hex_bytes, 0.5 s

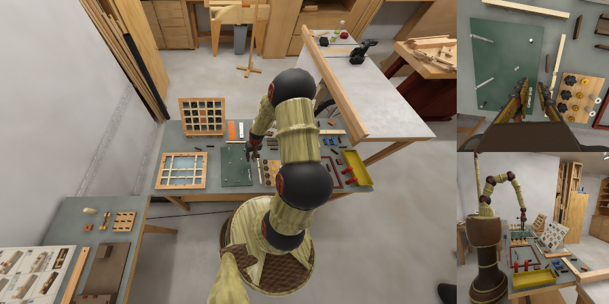R 150 922 484, -1 100 0, 98 1 20, 21. Base. Camera 1887, 0 87 50, 100 0 0

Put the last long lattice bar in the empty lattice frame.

82DAF7936809801A22D68800800800
